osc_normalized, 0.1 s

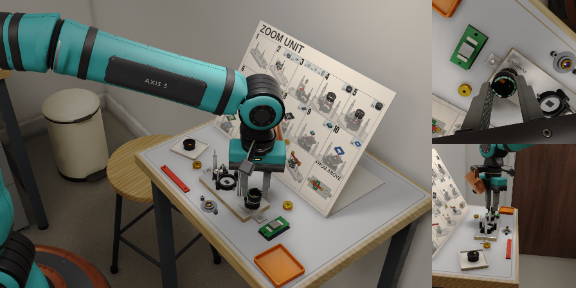R 504 -404 67, 0 0 -100, -66 75 0, 31. Camera -96 -921 814, 54 57 -62, 72 -69 -1

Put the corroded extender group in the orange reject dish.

[-0.067, -0.127, -0.001, 0.000, 0.000, 0.000, 0.99]
